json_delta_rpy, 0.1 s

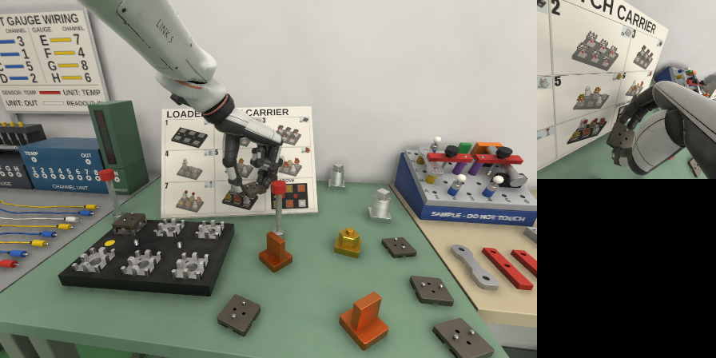R 674 5 928, 0 -2 -100, 72 -69 1, 45, tips 21 33 177, 34 99 178, 9 99 178, -14 60 80, -31 59 73. Base. Camera 127 -115 1180, 91 13 -40, 14 -99 -1

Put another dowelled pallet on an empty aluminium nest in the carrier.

{"arm": {"position": {"x": -9.5, "y": 21.9, "z": -1.0}, "rotation": {"roll": 0.2, "pitch": 0.2, "yaw": 5.8}, "grip": 0.23}}
